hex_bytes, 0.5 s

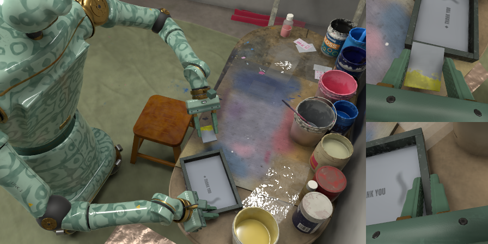R 85 993 399, 73 65 21, 24 5 -97, 12. L 77 927 666, 18 69 -70, -97 1 -23, 49. Camera 1012, -1 79 61, 100 1 0

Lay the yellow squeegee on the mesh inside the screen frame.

8007FF800800800800FFFB30983B748107B281FA54
